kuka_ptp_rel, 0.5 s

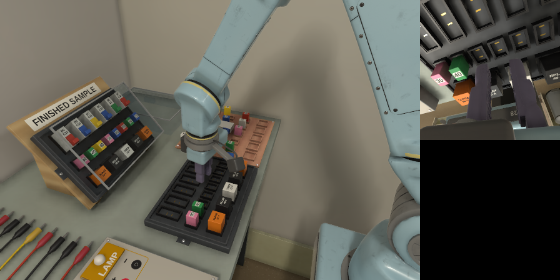R joints 14 25 4 126 -11 33 -7, 449 -74 936, 1 1 -100, -16 -99 -1, 19. Torso joints 533. Base. Camera 265 350 1351, 30 -77 -57, -93 -37 1

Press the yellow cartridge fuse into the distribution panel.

PTP_REL {A1 8.90, A2 5.62, A3 -5.84, A4 -11.23, A5 3.47, A6 4.68, A7 1.39}
